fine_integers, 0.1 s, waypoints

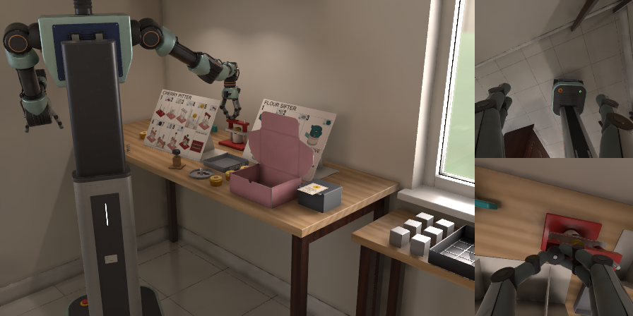R 416 -674 147, -1 0 -100, -77 -64 1, 16, tips 0 -17 144, 12 16 146, -12 16 146. L 472 210 159, 0 0 -100, 0 -100 0, 126, tips 0 75 145, 12 -74 147, -12 -74 147. Base. Camera -2021 75 796, 90 -29 -32, -31 -95 -1
41572,-67377,14709,28454,-13255,-122,1551,0,-1662,14389,1152,1598,14610,-1151,1601,14598,47197,21048,15889,-31400,-1,33,12610,0,7515,14544,1151,-7409,14653,-1151,-7409,14653,0,0,0

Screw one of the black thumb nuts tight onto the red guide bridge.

41662,-67252,14732,25890,-17778,-153,78,0,736,13156,1151,-410,13694,-1152,-321,13782,47180,21107,15878,-31415,-1,17,12610,0,7516,14543,1151,-7410,14652,-1152,-7410,14652,48,7,4
